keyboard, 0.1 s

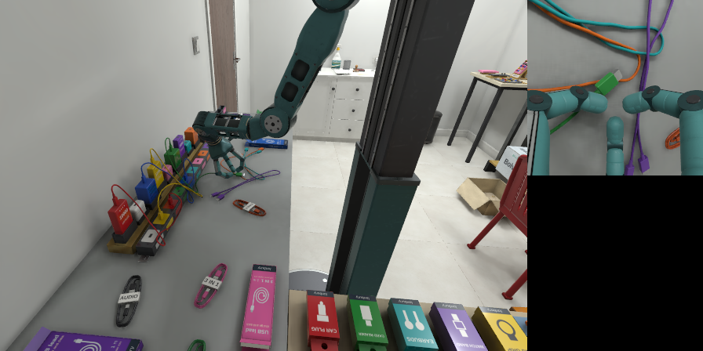R -102 555 907, 46 88 -9, 26 -23 -94, 19, tips 0 -18 137, 15 9 136, -16 9 136. Base. Camera 580, 1 53 85, 100 -1 0

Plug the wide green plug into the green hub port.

-
